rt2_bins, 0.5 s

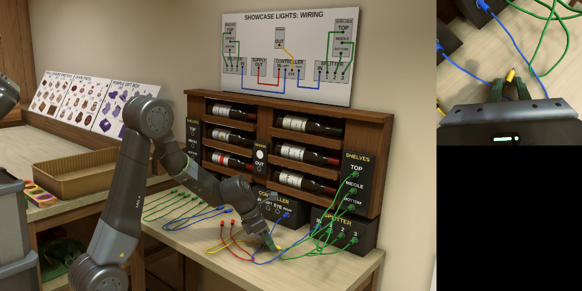R 565 -172 799, 40 -34 -85, -64 -77 0, 30. Base. Camera -347 -797 1414, 70 66 -26, 69 -72 1

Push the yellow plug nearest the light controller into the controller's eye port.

0 136 142 176 125 128 144 186 128 128 128
